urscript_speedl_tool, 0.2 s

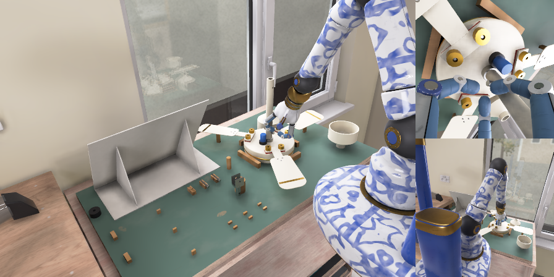R 211 605 1013, -26 90 35, -47 -44 77, 18, tips 0 -17 133, 14 9 133, -15 8 133. Base. Camera 733, -4 52 85, 100 8 0

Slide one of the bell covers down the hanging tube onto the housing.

speedl(in_tool([-0.052, -0.037, -0.039, 0.06, 0.06, 0.61]), a=5)
rq_move(224)
set_thumb([0.000, 0.000, 0.000])
set_index([0.000, 0.000, 0.000])
set_middle([0.000, 0.000, 0.000])
set_base([0.000, 0.000, 0.00])
